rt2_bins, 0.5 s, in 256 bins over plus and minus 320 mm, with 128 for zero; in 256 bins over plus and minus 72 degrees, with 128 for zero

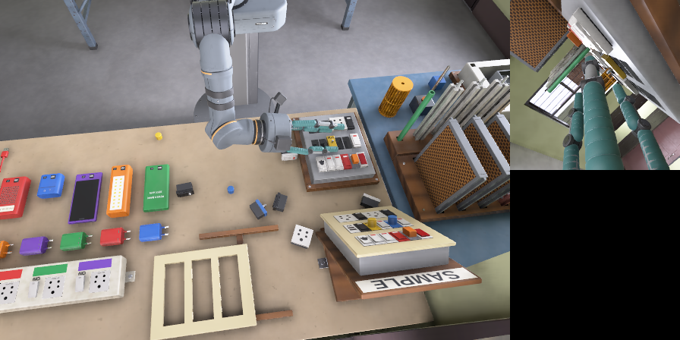R 613 239 85, 0 97 -23, -1 -23 -97, 59. Base. Camera 1081 -36 773, -49 7 -87, 13 99 1

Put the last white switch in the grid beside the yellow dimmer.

0 128 114 126 74 153 105 155 128 128 128
